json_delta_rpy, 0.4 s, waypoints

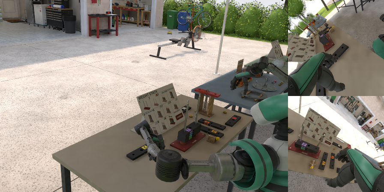R 561 -221 383, 1 0 -100, 98 18 1, 73, tips 15 3 125, 21 90 126, 4 91 126, -13 91 122, -28 92 108. L 508 347 99, -4 -1 -100, -38 93 0, 76, tips 15 -1 125, 21 -93 126, 4 -93 125, -12 -93 121, -28 -94 107. Base. Camera -525 966 907, 83 -42 -37, -43 -90 5

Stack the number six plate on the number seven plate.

{"right": {"position": {"x": 0.2, "y": 0.8, "z": 0.0}, "grip": 0.75, "thumb": {"thumb_x": 0.1, "thumb_y": 0.1, "thumb_z": 0.0}, "index": {"index_x": 0.0, "index_y": 0.5, "index_z": 0.0}, "middle": {"middle_x": -0.3, "middle_y": 0.3, "middle_z": 0.0}, "ring": {"ring_x": 0.0, "ring_y": 0.2, "ring_z": 0.0}, "little": {"little_x": 0.0, "little_y": 0.0, "little_z": 0.4}}, "left": {"position": {"x": 0.1, "y": 0.6, "z": -0.4}, "thumb": {"thumb_x": 0.1, "thumb_y": -0.2, "thumb_z": 0.2}, "index": {"index_x": 0.0, "index_y": 0.9, "index_z": 0.0}, "middle": {"middle_x": 0.0, "middle_y": -0.1, "middle_z": 0.0}, "ring": {"ring_x": 0.0, "ring_y": 0.2, "ring_z": 0.0}, "little": {"little_x": -0.1, "little_y": -0.6, "little_z": 0.3}}, "base": {"forward": 47.1, "left": -87.5, "turn_left": 4.2}}
